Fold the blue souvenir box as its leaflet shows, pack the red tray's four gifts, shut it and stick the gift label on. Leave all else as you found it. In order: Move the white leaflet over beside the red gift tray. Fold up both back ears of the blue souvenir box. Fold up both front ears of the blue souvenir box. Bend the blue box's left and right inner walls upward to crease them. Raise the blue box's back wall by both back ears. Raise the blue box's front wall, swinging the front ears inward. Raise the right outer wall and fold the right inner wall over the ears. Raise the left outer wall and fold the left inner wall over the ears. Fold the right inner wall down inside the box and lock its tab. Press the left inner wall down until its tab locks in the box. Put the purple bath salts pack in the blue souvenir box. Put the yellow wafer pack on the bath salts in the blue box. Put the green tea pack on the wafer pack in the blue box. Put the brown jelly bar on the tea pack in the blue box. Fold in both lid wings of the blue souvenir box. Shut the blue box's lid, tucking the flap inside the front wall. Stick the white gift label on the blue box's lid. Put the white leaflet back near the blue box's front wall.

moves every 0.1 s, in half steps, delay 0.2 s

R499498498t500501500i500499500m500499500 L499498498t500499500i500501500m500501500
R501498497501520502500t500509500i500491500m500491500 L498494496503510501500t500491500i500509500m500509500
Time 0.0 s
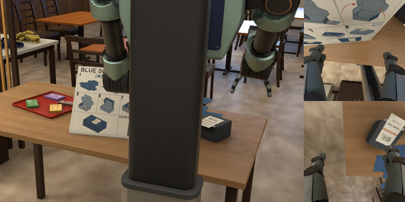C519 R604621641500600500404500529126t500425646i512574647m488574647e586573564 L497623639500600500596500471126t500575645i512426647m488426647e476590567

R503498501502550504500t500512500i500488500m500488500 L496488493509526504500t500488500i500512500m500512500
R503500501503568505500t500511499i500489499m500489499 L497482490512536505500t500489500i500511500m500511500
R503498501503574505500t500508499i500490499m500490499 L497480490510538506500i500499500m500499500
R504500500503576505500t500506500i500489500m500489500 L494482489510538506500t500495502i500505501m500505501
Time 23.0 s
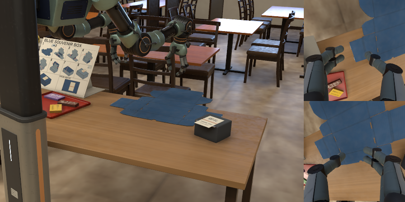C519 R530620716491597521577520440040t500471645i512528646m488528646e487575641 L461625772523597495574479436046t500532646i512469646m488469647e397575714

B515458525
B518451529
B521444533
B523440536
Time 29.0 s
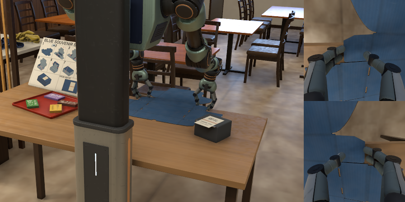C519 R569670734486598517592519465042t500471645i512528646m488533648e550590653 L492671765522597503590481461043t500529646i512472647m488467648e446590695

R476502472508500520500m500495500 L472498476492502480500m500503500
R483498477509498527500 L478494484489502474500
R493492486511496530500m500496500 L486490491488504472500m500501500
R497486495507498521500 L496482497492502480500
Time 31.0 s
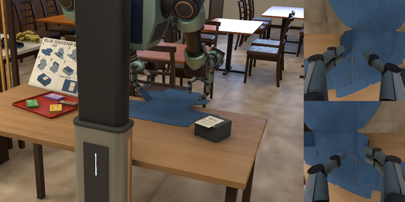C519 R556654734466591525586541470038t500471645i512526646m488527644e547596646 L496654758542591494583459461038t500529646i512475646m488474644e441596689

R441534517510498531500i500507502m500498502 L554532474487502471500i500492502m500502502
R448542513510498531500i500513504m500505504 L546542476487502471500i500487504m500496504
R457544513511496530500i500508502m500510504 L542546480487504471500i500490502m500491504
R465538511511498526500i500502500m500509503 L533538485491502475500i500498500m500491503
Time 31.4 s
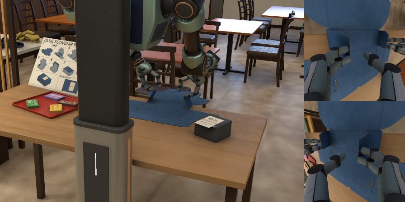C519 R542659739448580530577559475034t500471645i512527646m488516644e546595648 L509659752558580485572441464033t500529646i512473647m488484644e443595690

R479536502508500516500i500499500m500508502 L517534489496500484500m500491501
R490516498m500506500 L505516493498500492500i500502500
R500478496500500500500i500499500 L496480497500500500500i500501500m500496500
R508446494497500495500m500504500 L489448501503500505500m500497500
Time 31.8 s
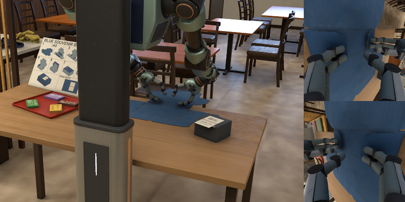C519 R538666741438571534569570480039t500471645i512529647m488525647e549591653 L515666750568571480563430467039t500529646i512471647m488475647e445590696

R514432488497500490500 L480430501505500509500
R523430479494502485500m500502500 L467428502505498513500m500498500
R537440463490502481500m500501500 L447442498505498522500m500499500
R545458443485502476500m500499500 L428460488505498527500
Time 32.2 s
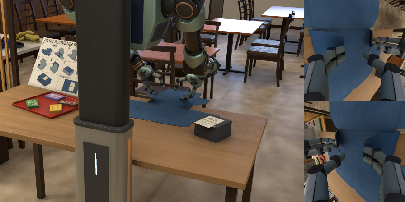C519 R541653739443576532573564477040t500471645i512528647m488529647e546596646 L510653751563576483568435465040t500529646i512472647m488472647e442596689

R543476423483502477500m500499500 L415476472504498529500m500501500
R532492406482502478500 L412492453501498529500
R513506396481500481500 L421504435500500525500
R502512391480500483500 L423514423497500524500
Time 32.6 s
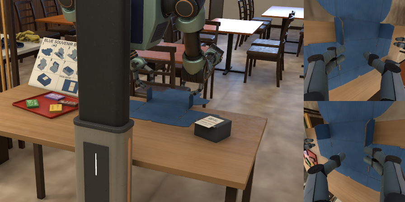C519 R550648723458588523582548469040t500471645i512528647m488528647e545602635 L493648746546588487580452465040t500529646i512472647m488472647e435602680

R498514393481500485500 L427516421497500524500
R497522395483498484500 L430522422499502523500
R492536398484498483500 L436534421499502523500
R488544407485498485500 L444544423500500522500
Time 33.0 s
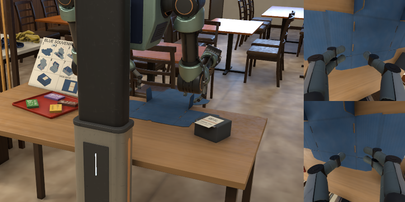C519 R550652699469595511587532464040t500471645i512528647m488528647e539608620 L476652729530594486588467465040t500529646i512472647m488472647e429608664

R485550411484498483500 L449552425503502523500
R487544428488500486500 L460544437503502519500
R492522463 L481520467
R497506490499500498500 L495506491499500503500
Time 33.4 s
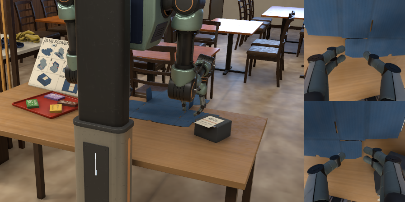C519 R547662679481598500590518461040t500471645i512528647m488528647e529610606 L464663713514598487592482464040t500529646i512472647m488472647e427610648

hold
hold
R499498498
hold
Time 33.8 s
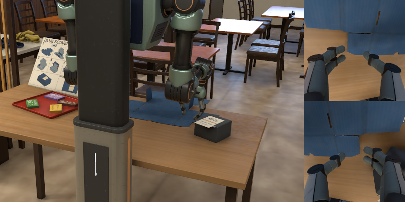C519 R548663679481598500591518461040t500471645i512528647m488528647e528610606 L464663713513598487592483464040t500529646i512472647m488472647e427610647

hold
L501498497
hold
hold
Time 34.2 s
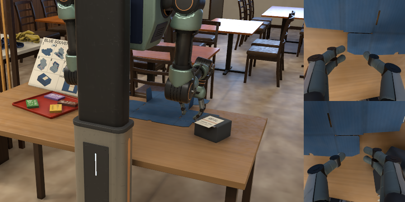C519 R547663679481598500591518461040t500471645i512528647m488528647e528610605 L464663713513598487592483464040t500529646i512472647m488472647e427610647

hold
R496522502 L502522504
R495542507 L505542509500502500500
R497542506500502500500 L504542507
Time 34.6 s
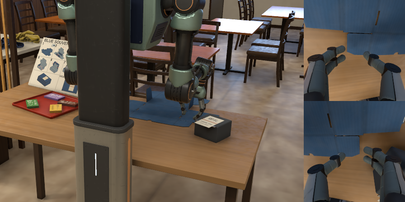C519 R547665679481598500591518461040t500471645i512528647m488528647e528610606 L464665713513598487592483464040t500529646i512472647m488472647e427610647

R496532502 L502532504
R494518501 L505518497
R488508502 L511506492
R482506505 L517506489
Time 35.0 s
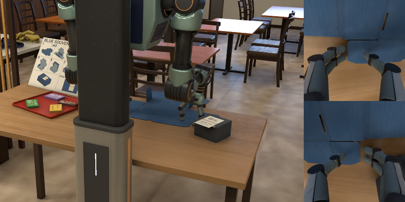C519 R547671681482598500590517461040t500471645i512528646m488528647e528610607 L465672715513598487591483463040t500529646i512472646m488472647e428610649

R480506506 L516506492
R486504503 L510504493498500496500
R493502499502500508500i500500502 L504502495496500493500
R498498496506500520500 L500498496491500482500i500501501
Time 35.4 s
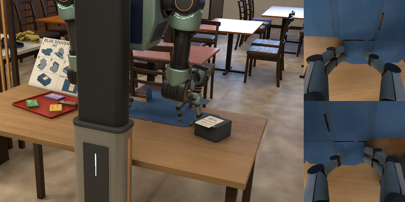C519 R544671682482598501590517461040t500471645i512529646m488528647e525610608 L468672714514598488591483463041t500529646i512471646m488472647e430610647

R503496496510502528500 L496494497486498473500
R504492495512502532500i500498501 L495492498486498469500i500502501
R503488496511502530500 L495488498487498471500
R500482496507500521500 L498482496492498480500i500503501
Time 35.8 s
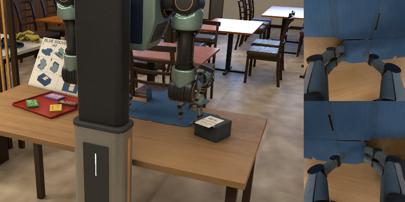C519 R545670682467594507586533461041t500471645i512530647m488528647e534610604 L467670714528594481588467466041t500529646i512470647m488471647e421610651

R495476498i500496500 L503476496
R493474499501500502500 L506474495
R491478500i500494499 L506476495i500506499
R492486502 L504484495i500507498
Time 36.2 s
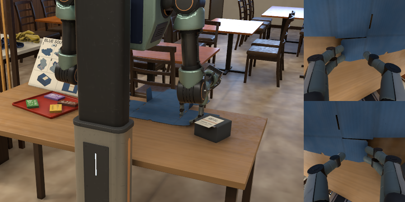C519 R545666681459591510583542462042t500471645i512532648m488528647e539610602 L467666713536591478585458468042t500529646i512468648m488472647e416610653

Ri500492498 Li500508498
Ri500491498 Li500509498
Ri500490497 Li500510498
R494494501i500490497 L505496497i500510497
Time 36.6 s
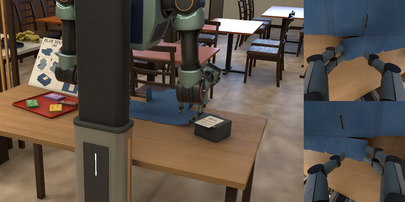C519 R544664682459591510583542462042t500471645i512532648m488528647e539610602 L468664713536591478585458468042t500529646i512468648m488472647e416610652

R482476505500500500500i500489497 L516478492500502500500i500511497
R468460512501500497500i500489497 L531460486501502502500i500512497
R456458516i500486497 L544458481
R447468519i500484497 L551466478498500496500i500516497
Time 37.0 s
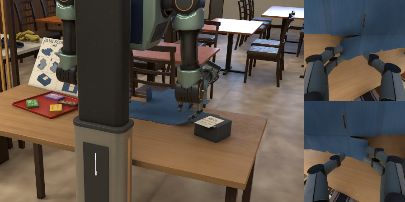C519 R541660683461591510583540461043t500471645i512534647m488528647e535610603 L470660712535591479586460467043t500529646i512466647m488472647e420610651

R441484522502498512500i500483498 L558484477494500488500i500518497
R439502525505498522500i500486499 L563502474490500481500i500515498
R441522524508500528500i500492501 L559520476487500475500m500494502
R447532523510502528500i500500503m500511503 L554530478486500473500i500500502m500489503
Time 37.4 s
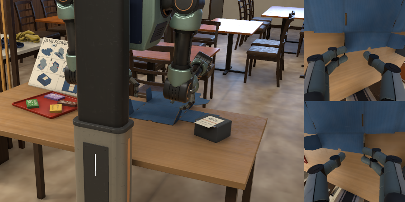C519 R531653687456589512581546463030t500471645i512518643m488519644e526610608 L481654707540589478583454469030t500529646i512482643m488481644e429610648

R456540519511502530500i500506504m500516504 L545540483487498471500i500495504m500484505
R460542514511502530500i500509504m500508502 L541542483489498470500i500492504m500490502
R471542509509502522500i500509503m500501500 L528542485492498477500i500492503m500498500
R478542505508502516500i500508501 L519544488493498483500i500492501m500501499
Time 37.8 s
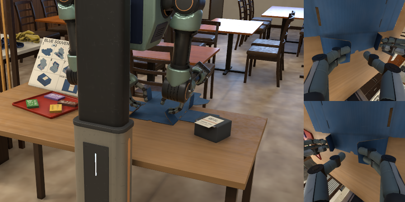C519 R520661692438576519569564466036t500471645i512519646m488530647e526610607 L492661704557576470572436475037t500529646i512481646m488470647e428610647

R488526502i500506500m500498500 L508528494i500494500m500502499
R497502499 L501502497
R504472498499500498500i500505500 L496470500501500502500i500495501m500499501
R509442495497500495500i500505500 L490440503503502505500
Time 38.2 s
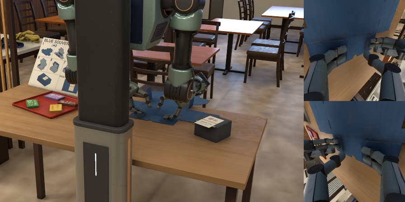C519 R517666693433571523564570468038t500471645i512524646m488527646e528610607 L495666702563571468567430477038t500529646i512475646m488473646e428610649

R518426491497498490500i500504500 L480428506506502511500i500497501
R528430488495498487500 L472430510505502513500i500498500
R548444488494498485500i500499500 L459442526505500513500i500500499
R569454493494498488500 L444454545505500513500
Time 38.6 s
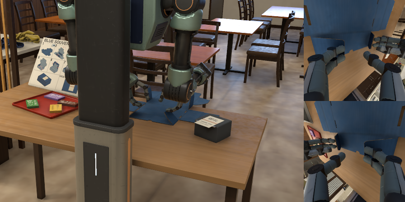C519 R521653691438576520568565467040t500471645i512530646m488528647e527610606 L491653704558576470572435475041t500529646i512471647m488472647e427610648

R587464497494500489500 L437466560504502512500i500501500
R596474502496500493500 L432474569504502507500
R598494505498498496500 L435494570502500504500
R599512509 L436512576
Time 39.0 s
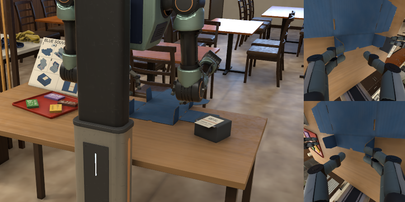C519 R542645691444581517574558465040t500471645i512528646m488528647e543609607 L476645718551581472577442472040t500529646i512472647m488472647e417609660

R600522513502500499500 L439522577
R600524513 L440524579502500499500
R595526513 L442526578
R592530515504502498500 L444530574504500500500
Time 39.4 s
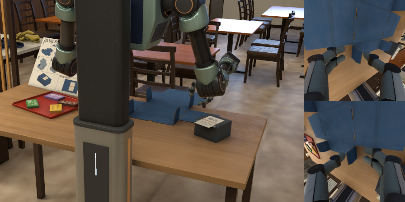C519 R561649693444581517574558465040t500471645i512528646m488528647e561604611 L464649734551581472577442472040t500529646i512472647m488472647e407604675

R584546517505502497500 L453546570506500499500
R567556517506500495500 L465558559508500498500
R537540510 L480540535
R513514502
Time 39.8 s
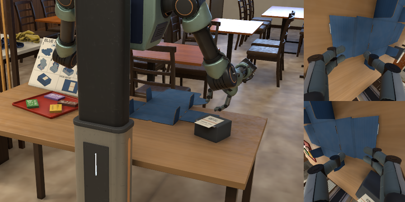C519 R579659697446582519575558467040t500471645i512528646m488528647e570599619 L454659749552581475576442470040t500529646i512472647m488472647e407599687

R499498498502500499500
R497496495
hold
hold
